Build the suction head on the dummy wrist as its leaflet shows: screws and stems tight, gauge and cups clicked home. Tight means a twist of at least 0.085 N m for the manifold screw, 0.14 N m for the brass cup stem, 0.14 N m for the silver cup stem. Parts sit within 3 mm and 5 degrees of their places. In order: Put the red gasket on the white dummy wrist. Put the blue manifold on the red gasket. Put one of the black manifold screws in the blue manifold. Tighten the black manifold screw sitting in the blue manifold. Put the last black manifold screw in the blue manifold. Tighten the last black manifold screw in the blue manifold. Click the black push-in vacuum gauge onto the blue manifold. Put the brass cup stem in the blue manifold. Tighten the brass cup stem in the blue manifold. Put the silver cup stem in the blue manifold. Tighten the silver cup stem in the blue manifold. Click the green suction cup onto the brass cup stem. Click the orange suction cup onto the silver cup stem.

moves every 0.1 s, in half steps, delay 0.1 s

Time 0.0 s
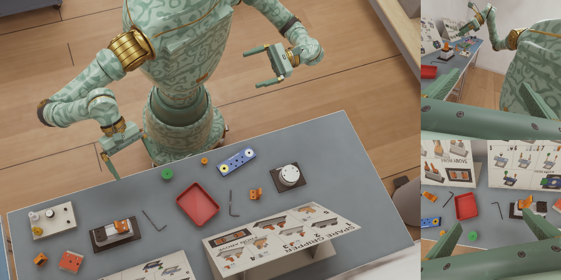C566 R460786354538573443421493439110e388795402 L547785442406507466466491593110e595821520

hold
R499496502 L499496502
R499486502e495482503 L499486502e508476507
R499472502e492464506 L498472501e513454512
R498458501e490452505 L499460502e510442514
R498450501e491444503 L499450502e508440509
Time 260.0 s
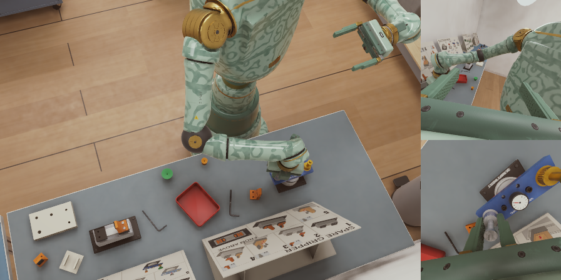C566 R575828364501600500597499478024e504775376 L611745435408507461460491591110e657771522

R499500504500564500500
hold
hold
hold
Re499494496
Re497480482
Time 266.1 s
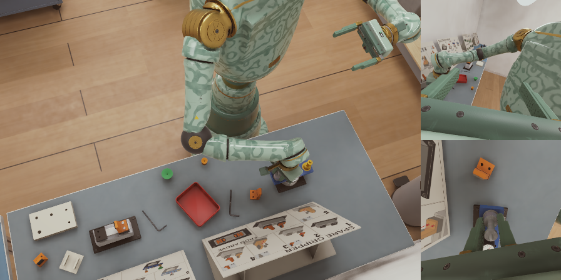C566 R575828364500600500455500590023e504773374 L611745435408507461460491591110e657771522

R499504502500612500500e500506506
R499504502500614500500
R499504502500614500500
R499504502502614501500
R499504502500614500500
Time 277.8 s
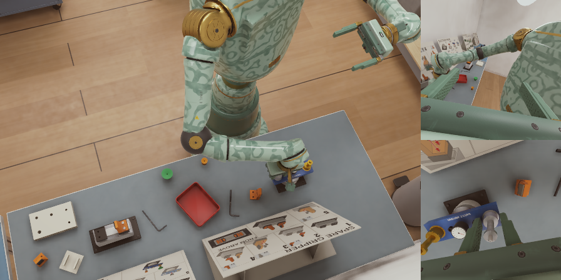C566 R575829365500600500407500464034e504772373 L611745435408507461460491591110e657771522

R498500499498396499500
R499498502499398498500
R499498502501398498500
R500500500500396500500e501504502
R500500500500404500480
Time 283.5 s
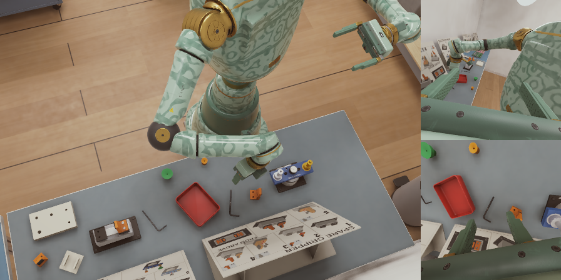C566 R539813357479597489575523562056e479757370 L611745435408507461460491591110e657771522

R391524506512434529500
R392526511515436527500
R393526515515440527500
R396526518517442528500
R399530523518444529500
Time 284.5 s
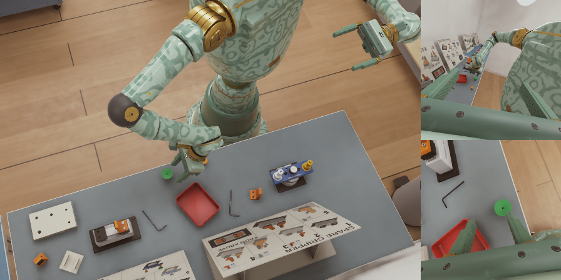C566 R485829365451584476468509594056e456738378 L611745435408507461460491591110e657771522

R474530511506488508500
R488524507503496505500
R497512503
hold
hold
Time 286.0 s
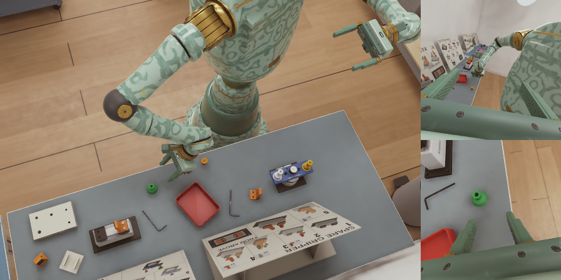C566 R479837367448582474457501590056e451746386 L611745435408507461460491591110e657771522

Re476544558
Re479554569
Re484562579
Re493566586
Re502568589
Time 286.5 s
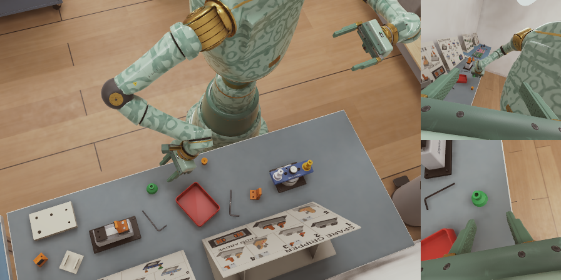C566 R478837367448582475457500590056e446759402 L611745435408507461460491591110e657771522

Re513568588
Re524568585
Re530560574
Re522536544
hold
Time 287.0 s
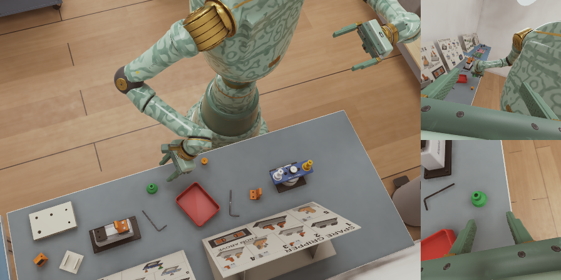C566 R478837367448582475457500590056e450776424 L611745435408507461460491591110e657771522

hold
hold
hold
R490494491
R477490478
R461488463
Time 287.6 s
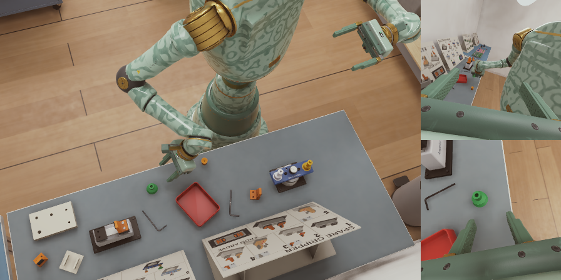C566 R478836367448581474457501590056e450777425 L611745435408507461460491591110e657771522

R453488454
R455494457501498498500
R463504464
R475510478
R488514490
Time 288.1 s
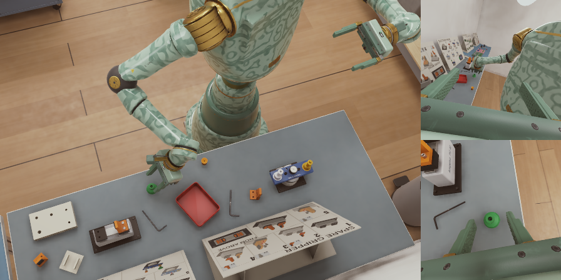C566 R467835356449582474456501590056e445770420 L611745435408507461460491591110e657771522

hold
hold
R500500500
hold
R500502500
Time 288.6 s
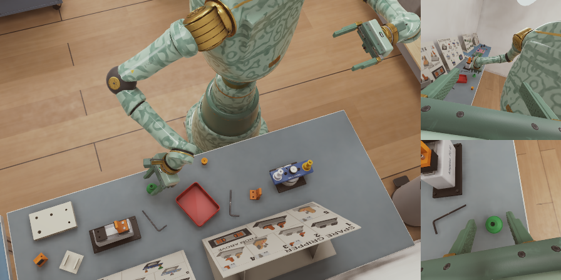C566 R466837355449582474456501590056e445770419 L611745435408507461460491591110e657771522

R500512500
R502526501
R502534501
R500536500
R500530500
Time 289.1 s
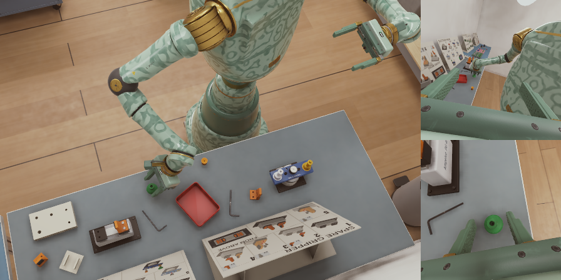C566 R466842354449582474456501590056e447771418 L611745435408507461460491591110e657771522

R501520502
hold
R499502502
hold
R500500500500500500496
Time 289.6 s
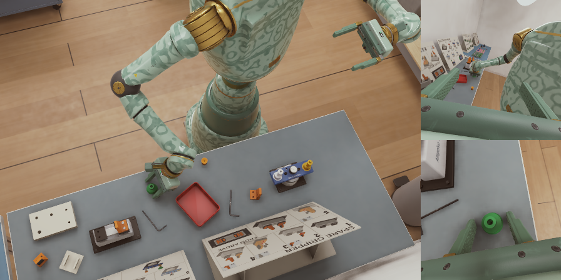C566 R466846355449582474456501590056e448773418 L611745435408507461460491591110e657771522

hold
R500500500500502500496
hold
R500498500500500500496
hold
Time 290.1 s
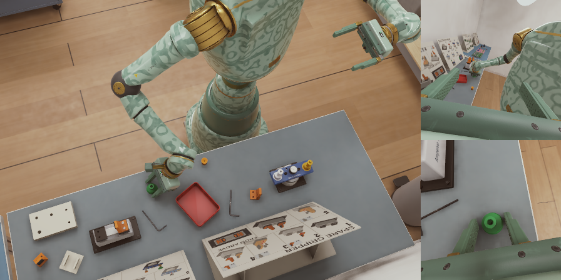C566 R466847354449582474457501590044e448773418 L611745435408507461460491591110e657771522

R499500502500500500496
hold
R500500500500500500496
hold
R500500500500500500496
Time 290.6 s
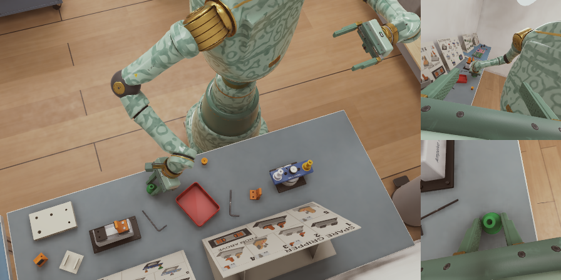C566 R466846355449582474456501590036e448773418 L611745435408507461460491591110e657771522

hold
R498502499500500500496
hold
hold
R498502499500500500496
hold
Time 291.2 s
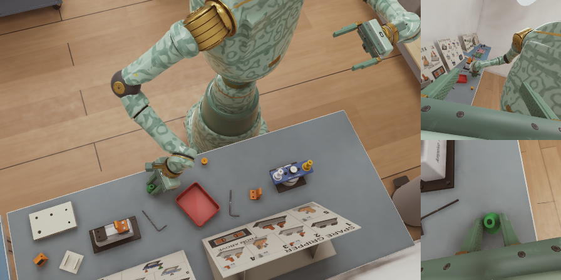C566 R466846355449582474456501590030e448773418 L611745435408507461460491591110e657771522

R498494499500500500496
R498482499
R500474500503494503496
R500480500513482506500
R498488499528468513496
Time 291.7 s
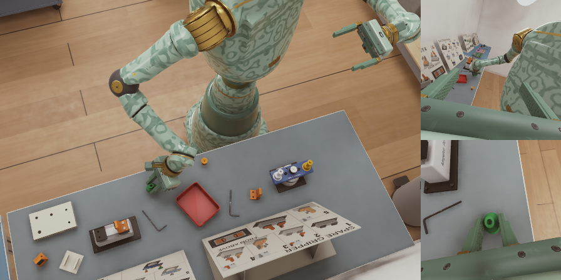C566 R466843355448582474453498588028e447772418 L611745435408507461460491591110e657771522

R498494499540452519500
R498494499550442522506
R498496501556436523500
R499496502558434522506e506470447
R499496502561434521500
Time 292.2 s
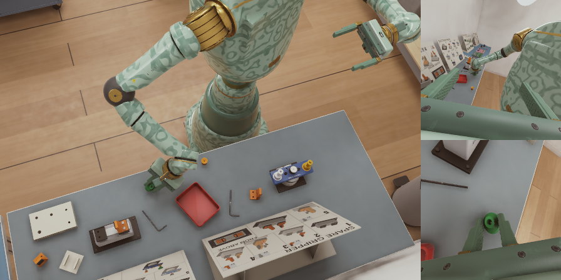C566 R465841355443580482421452539026e446762403 L611745435408507461460491591110e657771522

R500496500561434519500
R498496499562436517506e513482464
R499498502562436515500
R499498502565436514500
R499498502565436512500
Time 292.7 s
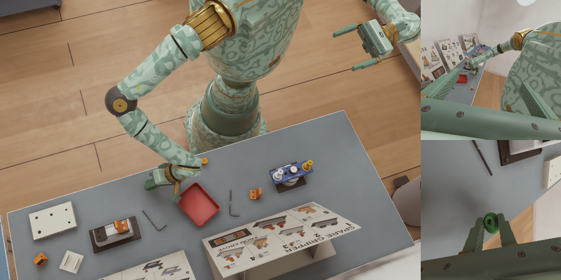C566 R465840355437578492432440458025e450757393 L611745435408507461460491591110e657771522

R500498500566438510500
R502498501565438507500e512506489
R501498502563442505500
R501500502557448505500
R500502500547456502500
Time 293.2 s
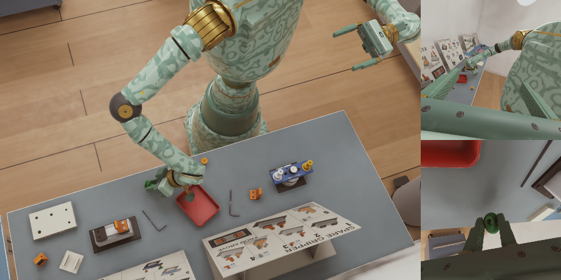C566 R465840355434575501470474408025e453758390 L611745435408507461460491591110e657771522

R502504501537468501500
R500504500525480501500
R500504500513488500500
hold
hold
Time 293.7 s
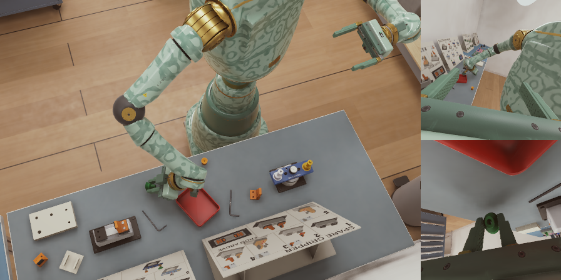C566 R465841355432574504492499400025e455760389 L611745435408507461460491591110e657771522

R500498500500500500500
hold
R500502500
R499506502
R501508502
R502510501
R500510500
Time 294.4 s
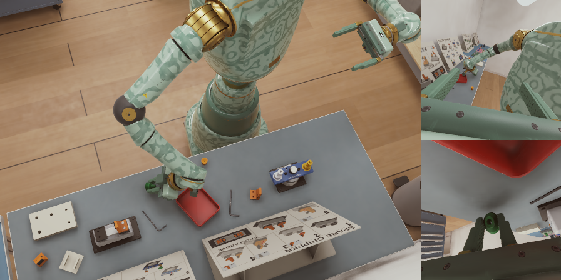C566 R465842355432574504492499400025e455761389 L611745435408507461460491591110e657771522

R500510500
R500506500
R500500500
hold
hold
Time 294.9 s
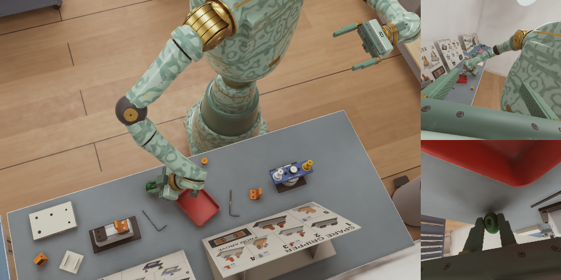C566 R465844355432573504493499400025e456762390 L611745435408507461460491591110e657771522

hold
hold
hold
R499500502500500500530
hold
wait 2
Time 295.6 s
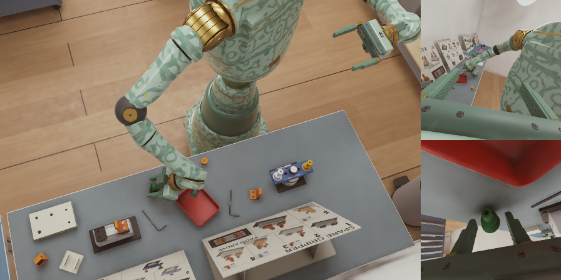C566 R465844355432573504492499400055e456762390 L611745435408507461460491591110e657771522

hold
hold
hold
hold
hold
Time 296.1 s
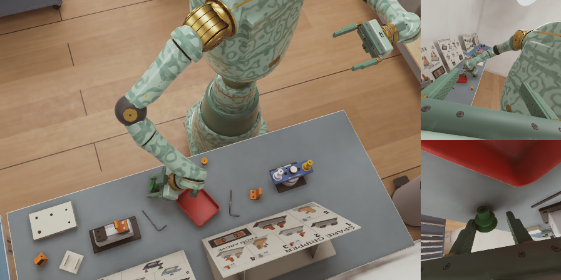C566 R465844355432573504493499400055e456762390 L611745435408507461460491591110e657771522

R500482500
R500466500
R500460500
R500462500500502500500
R498466501492510498500
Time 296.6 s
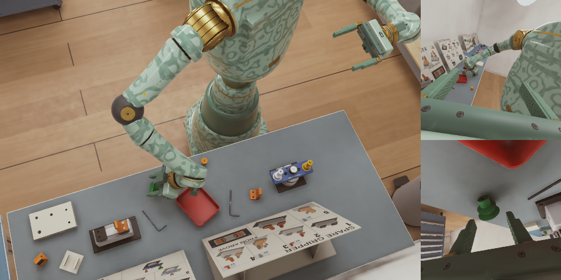C566 R465837355432574504493498400055e454755387 L611745435408507461460491591110e657771522

R496470501481522492500
R494478500469536486500
R494482500461546484500
R498488501464548483500
R504494501468546482500e553382430
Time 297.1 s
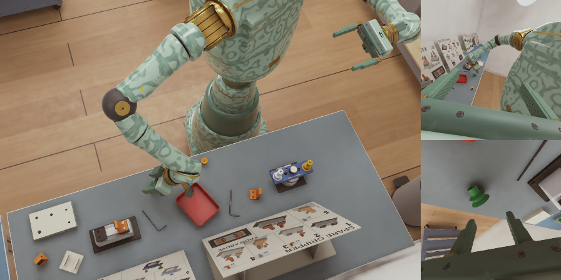C566 R464831356442581503464477410055e453733379 L611745435408507461460491591110e657771522

R504496501468548482500
R500494500467556479500
R498494501465564477500
R499494502467566477500
R501494502470568476500
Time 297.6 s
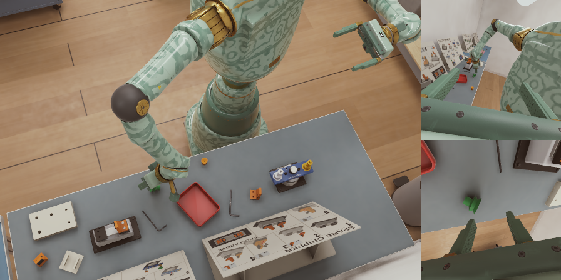C566 R465830356457590501425465444055e463715372 L611745435408507461460491591110e657771522

R504494501472568475500
R504494501476570476500
R504494501480570477500
R504494501484570476500
R506494502487572475500
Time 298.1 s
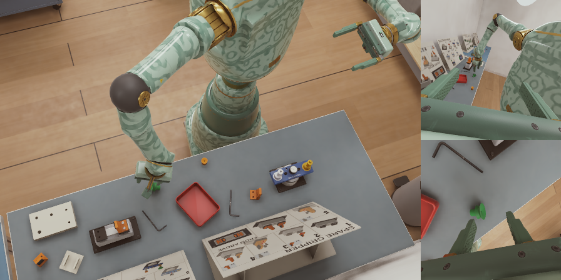C566 R466829356479598499403479510055e463706373 L611745435408507461460491591110e657771522

R504492501489572476500
R506492502493572475500
R506494502496572474500
R504496501499572475500
R505498504504572474500
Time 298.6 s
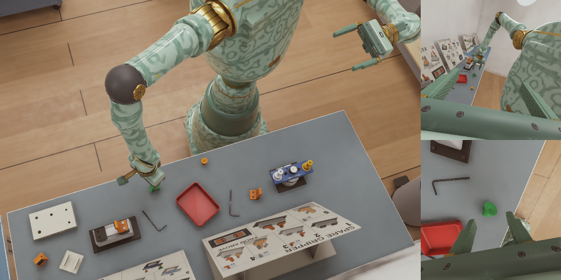C566 R467827356502600497429504571055e460703377 L611745435408507461460491591110e657771522

R507500504506572473500
R507504504508570473500
R506510502512566474500e456534541
R504518501511558476500e462542534
R504530501510546480500e475546522
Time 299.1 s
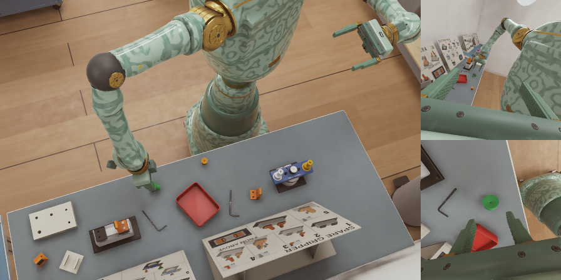C566 R467827357524597495489508599055e447709388 L611745435408507461460491591110e657771522

R502538501508532488500e484548512
R502532499506516494500
R500522500502506499500
R498510501500502500500
hold
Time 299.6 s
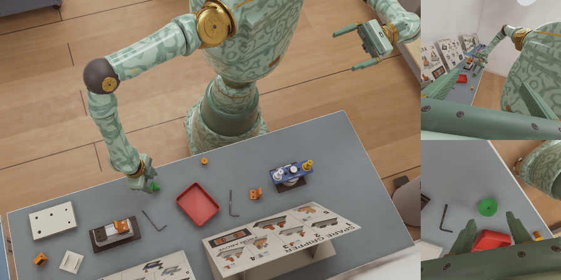C566 R468836357533594494516501599055e443719390 L611745435408507461460491591110e657771522

hold
hold
R502502501500494500500
R502506499500490500500
R501506498500486500500
